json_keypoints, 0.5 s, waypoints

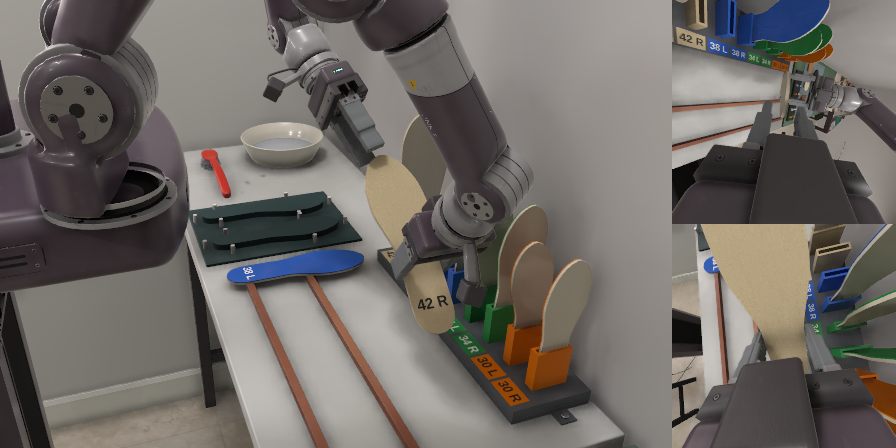R 436 -153 149, 0 64 -77, 100 0 -1, 56. L 415 -9 261, 26 -73 -63, 0 -65 76, 34. Base. Camera 69 -830 598, 30 84 -46, 94 -34 0
{"right": {"points": [436.7, -229.2, 241.8, 398.5, -152.8, 149.4, 474.3, -153.2, 148.9]}, "left": {"points": [383.3, 78.8, 336.8, 414.9, -26.5, 281.8, 415.0, 8.5, 241.1]}, "base": [0.0, 0.0, 0.000]}

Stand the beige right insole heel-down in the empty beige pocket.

{"right": {"points": [436.7, -229.6, 241.8, 400.4, -153.2, 149.4, 472.3, -153.5, 148.9]}, "left": {"points": [396.2, 38.8, 306.0, 429.0, -66.0, 250.7, 429.0, -30.8, 210.1]}, "base": [0.0, -0.1, 0.000]}
